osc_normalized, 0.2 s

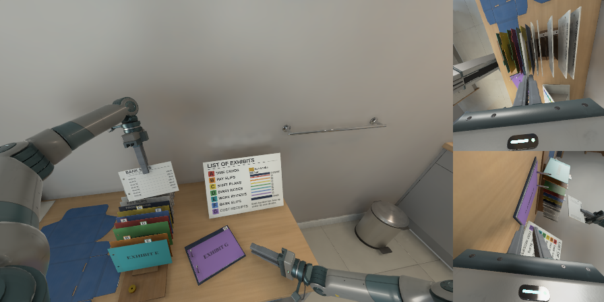R 530 55 61, 20 95 -24, -2 25 97, 24. L 542 546 343, -24 -28 -93, 82 45 -35, 3. Base. Camera 139 33 852, 75 29 -59, 36 -93 0

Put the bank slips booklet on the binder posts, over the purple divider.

[-0.072, 0.144, 0.244, 0.120, -0.190, 0.033, 0.63, -0.134, -0.265, 0.000, -0.209, 0.087, 0.017, 1.00, 0.000, 0.000, 0.000]
